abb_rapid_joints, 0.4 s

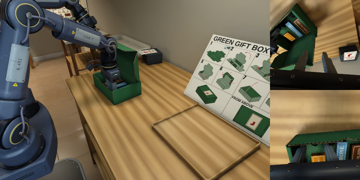R joints -45 40 -33 90 2 62 13, 472 -68 48, -3 0 -100, -6 100 0, 43. L joints -59 21 -65 85 21 62 -48, 525 164 235, 41 -31 -86, 61 80 0, 36. Torso joints 379. Base. Camera 233 -760 478, 40 76 -52, 87 -50 -6
T_ROB_R: MoveAbsJ [-44.6,40.4,-32.6,90.1,2.0,62.2,13.1], vmax, fine, tool0;
T_ROB_R: g_MoveTo 42.8;
T_ROB_L: MoveAbsJ [-59.4,21.3,-65.3,85.4,21.5,61.6,-48.3], vmax, fine, tool0;
T_ROB_L: g_MoveTo 35.8;
Set_torso [378.9];
Set_base [0.0,0.0,0.0];

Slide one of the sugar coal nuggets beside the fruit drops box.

T_ROB_R: MoveAbsJ [-44.4,41.0,-32.5,91.3,2.0,60.0,13.2], vmax, fine, tool0;
T_ROB_L: MoveAbsJ [-59.3,21.3,-65.3,85.4,21.5,61.6,-48.3], vmax, fine, tool0;
Set_base [0.1,0.1,0.0];
